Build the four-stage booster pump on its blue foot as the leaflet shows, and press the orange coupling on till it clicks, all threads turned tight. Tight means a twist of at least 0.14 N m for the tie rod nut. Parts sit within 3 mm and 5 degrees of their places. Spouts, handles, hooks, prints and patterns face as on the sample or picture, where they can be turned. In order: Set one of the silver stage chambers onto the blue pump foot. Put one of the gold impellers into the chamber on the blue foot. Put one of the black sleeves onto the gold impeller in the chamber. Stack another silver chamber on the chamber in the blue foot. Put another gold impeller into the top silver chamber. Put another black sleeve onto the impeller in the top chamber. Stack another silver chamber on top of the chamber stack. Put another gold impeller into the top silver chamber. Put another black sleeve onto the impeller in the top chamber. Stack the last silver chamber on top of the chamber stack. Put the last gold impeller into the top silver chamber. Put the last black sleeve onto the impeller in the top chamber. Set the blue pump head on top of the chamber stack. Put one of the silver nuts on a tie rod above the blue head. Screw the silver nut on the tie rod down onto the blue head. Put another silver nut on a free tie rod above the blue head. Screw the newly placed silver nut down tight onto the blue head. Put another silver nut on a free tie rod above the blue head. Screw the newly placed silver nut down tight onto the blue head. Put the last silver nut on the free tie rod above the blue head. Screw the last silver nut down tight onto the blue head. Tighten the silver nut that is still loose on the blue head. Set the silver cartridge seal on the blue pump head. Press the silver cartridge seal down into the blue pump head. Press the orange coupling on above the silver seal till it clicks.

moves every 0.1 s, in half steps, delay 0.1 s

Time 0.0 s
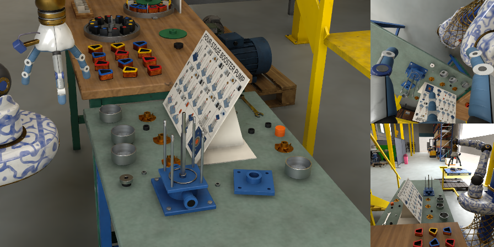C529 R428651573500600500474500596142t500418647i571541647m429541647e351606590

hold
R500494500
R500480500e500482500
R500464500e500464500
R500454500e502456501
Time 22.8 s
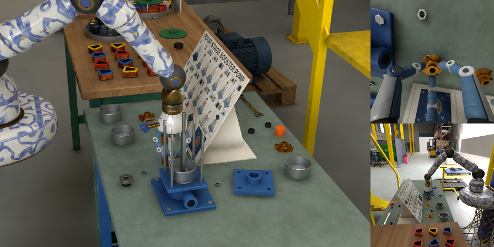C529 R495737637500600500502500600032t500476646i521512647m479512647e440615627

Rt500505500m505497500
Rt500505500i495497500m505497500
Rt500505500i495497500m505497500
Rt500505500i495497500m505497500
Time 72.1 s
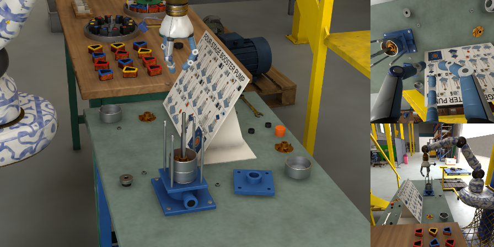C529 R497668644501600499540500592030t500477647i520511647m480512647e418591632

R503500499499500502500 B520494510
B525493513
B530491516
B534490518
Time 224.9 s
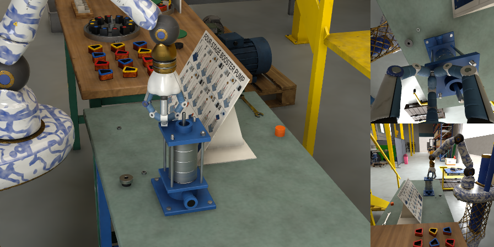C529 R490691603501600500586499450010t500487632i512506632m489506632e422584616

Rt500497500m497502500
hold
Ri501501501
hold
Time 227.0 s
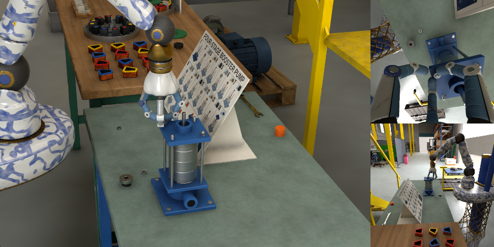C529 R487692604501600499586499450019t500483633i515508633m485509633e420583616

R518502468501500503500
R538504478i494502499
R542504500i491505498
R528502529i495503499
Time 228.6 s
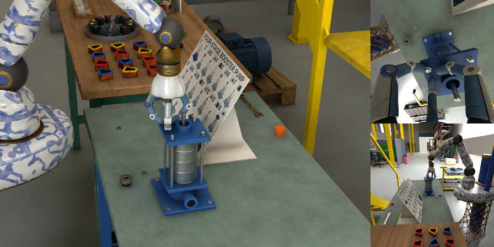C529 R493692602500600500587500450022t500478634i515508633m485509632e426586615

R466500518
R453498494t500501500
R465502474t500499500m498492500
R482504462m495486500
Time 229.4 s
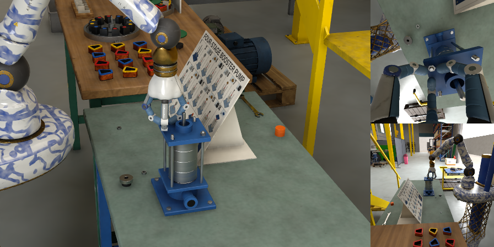C529 R491692599500600500587500450021t500481633i518508633m484508633e424585615

R515500548i498501500
R499502555t500506498
R469502521
R454498492
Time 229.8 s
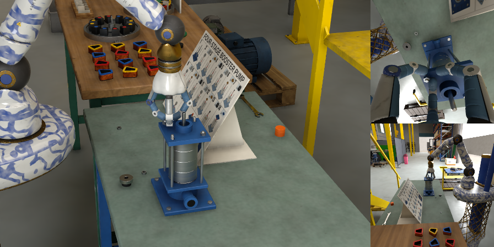C529 R492692607500600500587500450020t500482633i514509633m486513633e425585617

R463500474m499495500
R479502463t500499500m496489500
R511500464m498492499
R535502472i496501499m499497500
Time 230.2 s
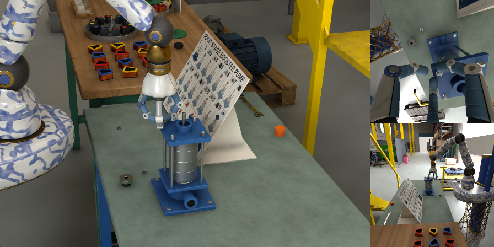C529 R487692602500600500587500450022t500483633i521505634m486510633e420583615

R543502494i492506499m500499500
R532502522i494504498
R516500544t500503499i498501499
R498502548t500507497
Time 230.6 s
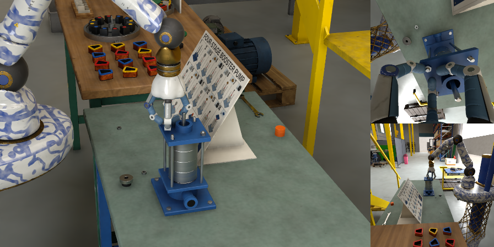C529 R493692602500600500587500450022t500477635i515509632m485508633e426586615

R469500521t500505498
R455498496t500501500
R461502478m499495499
R479504463m496489499
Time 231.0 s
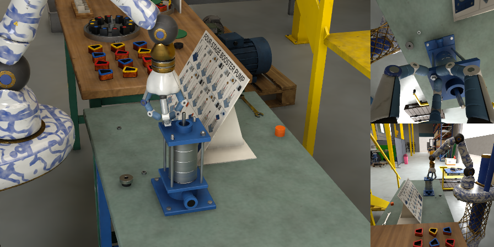C529 R488692605501600500587499450022t500483632i515509632m488520633e422584617

R509500463m498491499
R534500472i496501499m499497500
R543502492i491506499
R536502519i494504499m500501500
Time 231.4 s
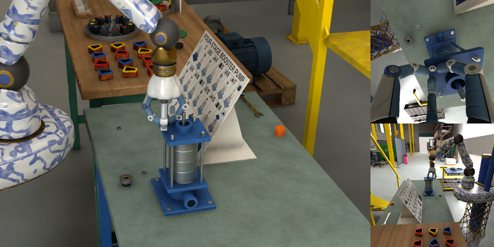C529 R491692599500600500587500450020t500482633i518507633m485508632e423585615

R516500544i498501500
R502502558t500505498
R476502530t500506497i501499500
R456498499t500501499
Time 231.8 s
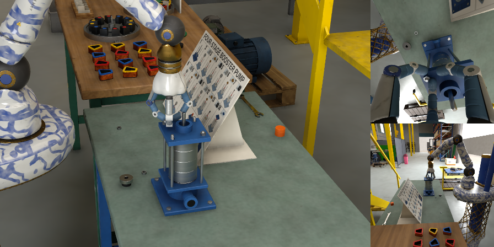C529 R492692607500600500587500450020t500483633i514509633m484512633e425585617

R459500477m501496500
R476502461m497489501
R505500462m498489499
R532502469m499496500
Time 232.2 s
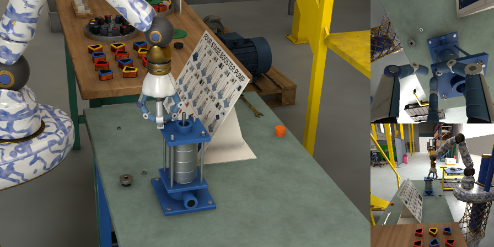C529 R487692602501600500587500450023t500483632i522507634m486511633e421583616

R541502492i492500498m499499500
R533500520i495501498
R519498543i498501499
R505502557
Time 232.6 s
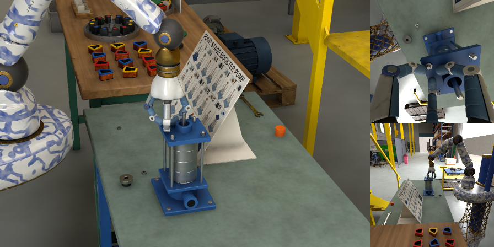C529 R491692599499600500586501450020t500480633i515508632m485508633e426586615

R487502548t500505499
R461500507i501500501
R459500479t500501500m504494498
R473500463t500499500m499487498
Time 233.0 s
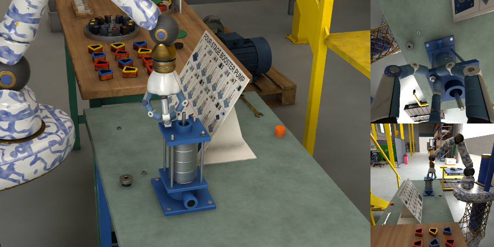C529 R489692606501600500587499450023t500483633i515509632m489522634e422584617

R502498460m498487498
R529500468i495500498m499496499
R539502491i492500497m499500500
R536500519
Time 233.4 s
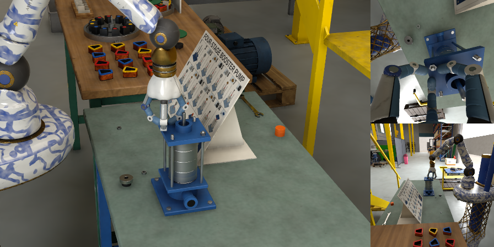C529 R491692599500600500587500450019t500482633i517509633m485507632e423585615

R519500541i499500500
R507502558t500504498
R488502555t500503499
R467502522m500501500
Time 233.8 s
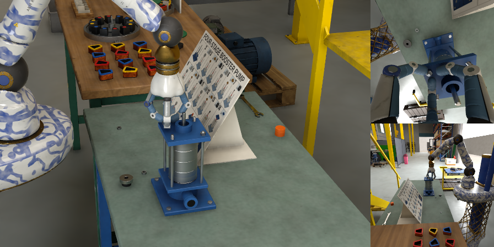C529 R492692605500600500587500451021t500482633i515509633m482510634e425585616

R461500484t500500501m506496498
R478502467t500499500m506492497
R508502465m503496499
R527500473m501499500
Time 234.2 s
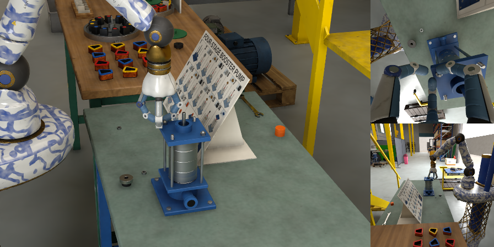C529 R487692602500600500587500450020t500483633i519506633m485508632e421583616

R524500494
R510502514500498500500t500502500m501500500
R500502519500486500500t500502499i496499497m503499498
R499502508500478500500t500504498i494497496m506497497
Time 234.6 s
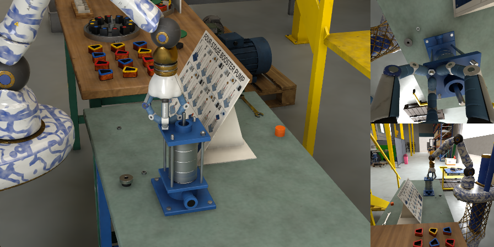C529 R490693602500600500588500452018t500483632i515509633m486508632e424585616

R500502500500484500500t500501500i499499499m501500500
Rt500501499i498498499m502499499
Rt500499501i502501502m497502502
Rt500499501m497502502
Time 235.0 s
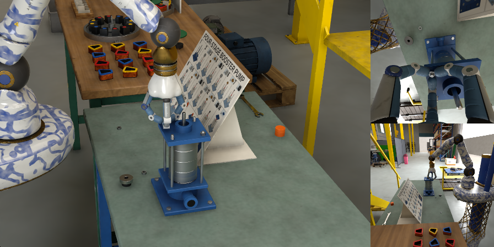C529 R490693603500600500592500460012t500485631i512507631m489507631e424585616

R500500500500492500500m496502503
R500500500500460500500m499500501
R501500498501434498500
R501500498501450498500
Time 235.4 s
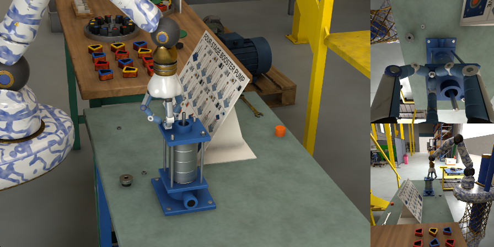C529 R490693603500600500598500480016t500484632i513508632m486508633e424585615

hold
Rm500501500
hold
Rt500503501i498499501m503499500
Rt500505500i496498500m504497500
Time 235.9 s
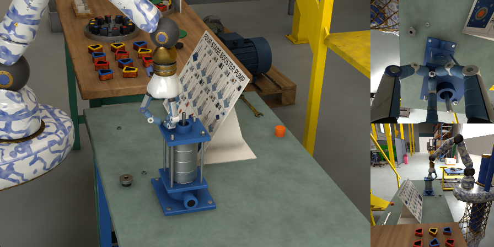C529 R490693603501600500600499494015t500484632i513508632m486508633e423585614

Rt500505500m504497500
Rt500501499i499499499m501500499
Rt500507495i491494493m509495493
Rt500514489i482489484m518490484
Rt500518485i478487478m522487478
hold
Rt500518486
hold
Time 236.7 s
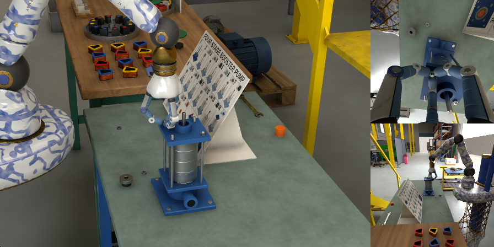C529 R490693603501600500600499494009t500488632i511506632m489507632e423585614

hold
R502500501500520500500
R502500501500542500500
R502500501500548500500
R501500503500548500500
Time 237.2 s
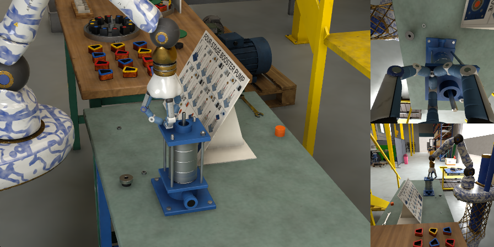C529 R490693602501600500597499474009t500488632i512505632m491507632e423585615

R501500503500550500500
R502500501500550500500i476490479m519484479
R502500501500550500500
R502500501500550500500
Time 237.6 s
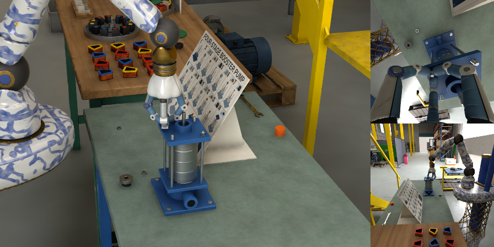C529 R490693602501600500581500441008t500488632i512503632m492509632e424585617

R502500501500550500500i476492479
R502500501499546502500
R502500501500530500500m518482479
hold
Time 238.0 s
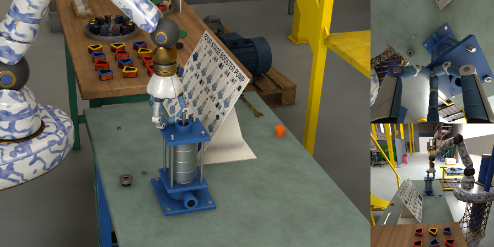C529 R490693603500600500557500418008t500488632i512503632m492509632e424585618

Ri475493479
hold
Rt500513490i481493485m516488485
Rt500505497i492498496m505494496
Rt500499500i501500500m499500500
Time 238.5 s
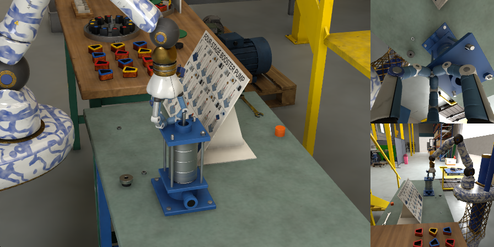C529 R490693603501600500555500416008t500488632i512503632m492509632e424585618

Rt500498500i501501500m499501500
Rt500498500i502501500m498501500
Rt500497500i503502500m498501500
Rt500496500i503502500m497502500
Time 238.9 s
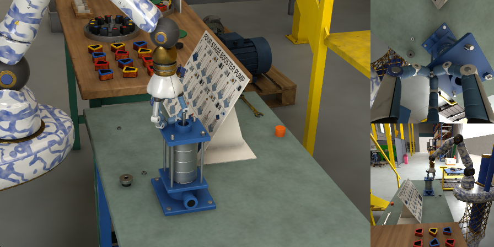C529 R490693603501600500554500416012t500486633i513504632m490510632e424585618

hold
Ri501502500m497500500
Ri500502500m498499500
Ri500502500m498498500
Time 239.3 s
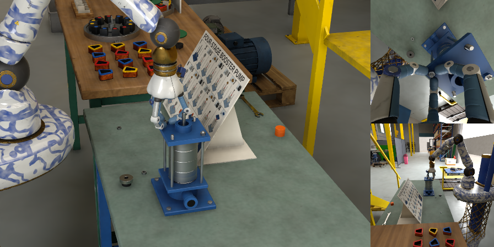C529 R490693603501600500554500416018t500482633i516505632m487511632e424585618

Ri500502500
hold
hold
hold
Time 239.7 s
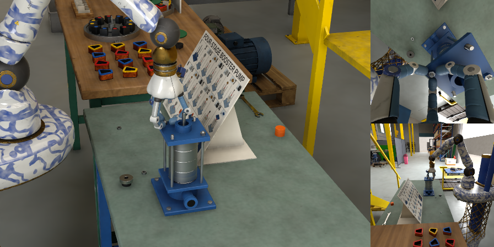C529 R490693603501600500554500416019t500482633i515508632m486509632e424585618

R500484500
R497470503t500499500i501502500m497501500
R482468521499492502500
R468476542499486502500
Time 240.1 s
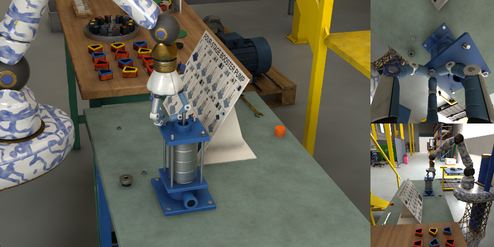C529 R490690603501600500554500416020t500482633i516508632m485509632e422584618

R458508553500482500500t500499500
R455544554500482500500
R468574542499486502500
R479592529501492503500
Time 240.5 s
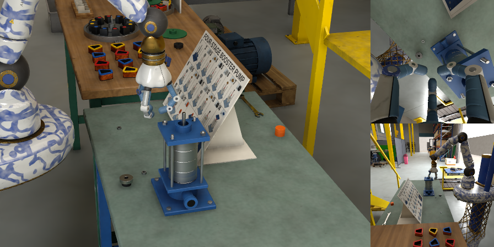C529 R482691613501600500564499423023t500481633i516510632m483510632e415582619

R484598522502494501500
R482596519501494498500
R482596519501492498500
R485592518500494500500
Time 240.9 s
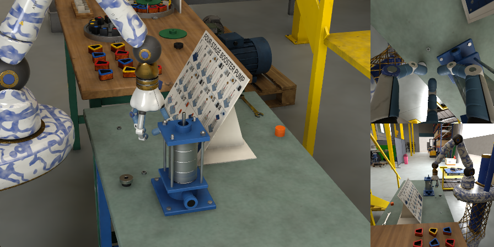C529 R477713619500600500569500427023t500481633i517510632m483510632e426587624

R490580511500496500500
R494566506
R497546503
R499528502
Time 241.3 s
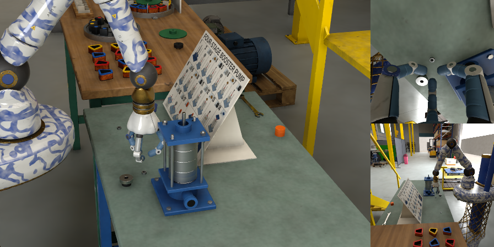C529 R475731622499600500571500430023t500480633i517510632m483510632e439595626

R500512500
hold
hold
hold
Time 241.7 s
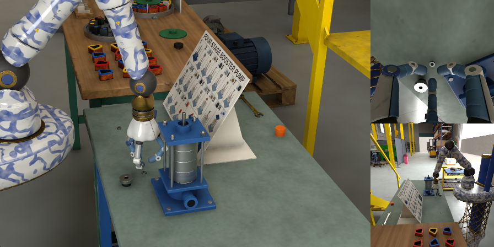C529 R475735622500600500571500430023t500480633i517510632m483510632e442598626

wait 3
R500502500500496500500
R500506500500492500500
R500508500500486500500
R501512503500480500500
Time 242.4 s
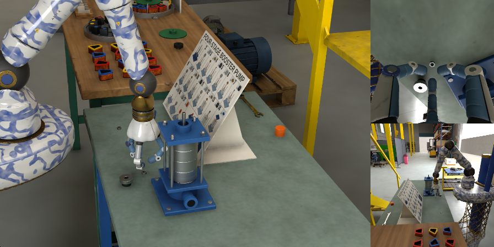C529 R475735622500600500573500432023t500480633i517510632m483510632e443598625

R501514503500476500500
R501514503500474500500
R499516502500478500500
R500518500500484500500
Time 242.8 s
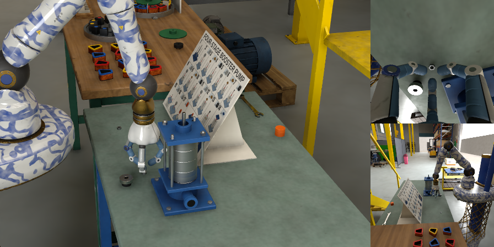C529 R475738622500600500584500446023t500480633i517510632m483510632e445600624

R502518501
R500518500
hold
R500502500
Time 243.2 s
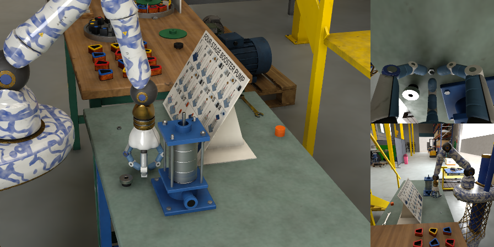C529 R475742622500600500588500452023t500480633i517510632m483510632e448603624

hold
R500500500500498500500
hold
hold
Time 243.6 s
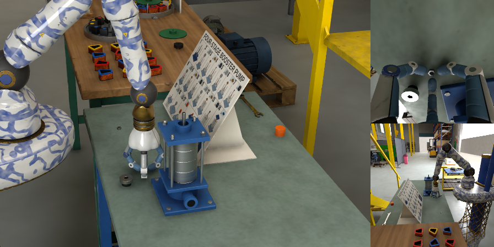C529 R475743622500600500588500453023t500480633i517510632m483510632e449603624

R498502499
R498504499
R501506498
R501506498
R498506499
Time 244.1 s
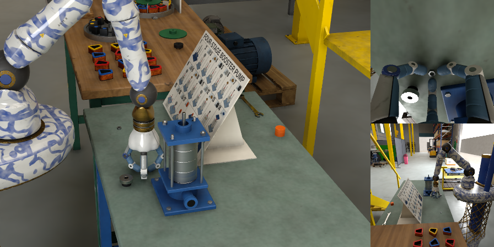C529 R475744622500600500588500453023t500480633i517510632m483510632e449604623

R498506499
R500498500
Ri501500501m500499501
R500500500
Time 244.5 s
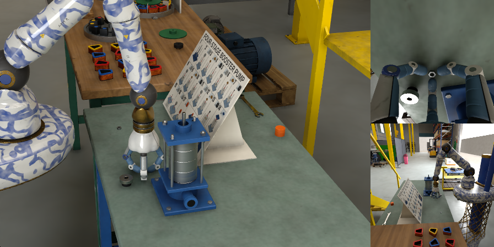C529 R475744622500600500588500453023t500481632i516510632m483510632e450604623

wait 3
Rt500504500i497498500m504498500
Rt500505500i496498500
Ri496498500m504498500
Rt500504500i496498500m504498500
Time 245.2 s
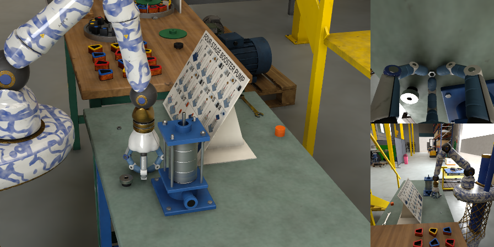C529 R475744622500600500588500453018t500484633i515509632m486508633e450604623

Rt500504500i496498500m504498500
Rt500504500i496497500m504498500
Rt500499500i500499500m501500500
Rt500501498i497498497m503498497
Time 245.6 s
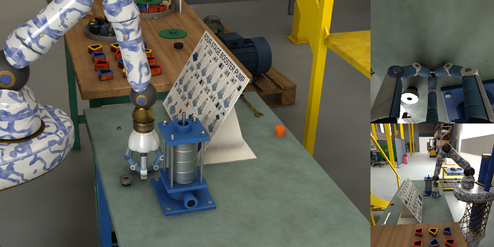C529 R475744622500600500588500453010t500488633i511507633m489506633e449604623

Rt500503497i495497496m505497496
hold
Rt500504498
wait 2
R500484500
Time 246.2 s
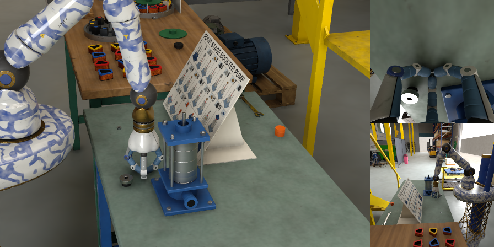C529 R475744622500600500588500453008t500488632i511506632m490506632e450604623

R500464500
R500440500
R500416500
R500402500
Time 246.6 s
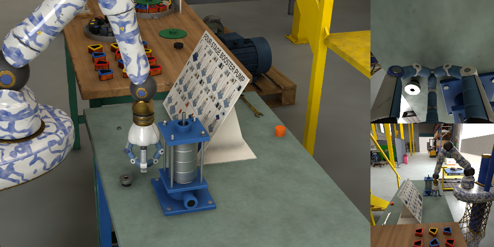C529 R475736622500600500588500453008t500488632i510506632m490506632e444599624

R501396498500502500500
R505392491500504500500
R511394483500508500500
R517398472499512502500
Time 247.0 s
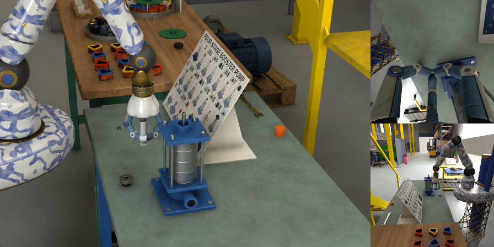C529 R476714621501600500587499451008t500488632i510506632m490506632e426586622

R521402461499516502500
R527408448499520502500
R533414439499524502500
R536420434500526500500
